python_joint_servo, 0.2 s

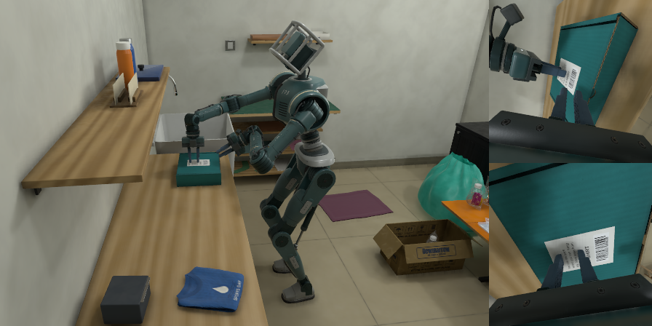R joints 73 5 -76 53 75 -82 -42, 570 4 79, 1 17 -99, -100 4 0, 28. L joints 51 21 -89 121 -9 -97 -4, 439 15 114, 86 -4 -50, -50 2 -87, 14. Torso joints 406. Base. Camera 567 1768 866, -13 -90 -42, -99 14 0
right.servo_j([1.272, 0.083, -1.328, 0.929, 1.317, -1.431, -0.727])
right.gripper.move(0.028)
left.servo_j([0.884, 0.368, -1.551, 2.109, -0.155, -1.697, -0.069])
left.gripper.move(0.014)
torso.move(0.406)
base.move(0.000, 0.000, 0.000)

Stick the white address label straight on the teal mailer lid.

right.servo_j([1.280, 0.082, -1.322, 0.926, 1.320, -1.440, -0.729])
left.servo_j([0.896, 0.405, -1.528, 2.164, -0.125, -1.713, -0.087])
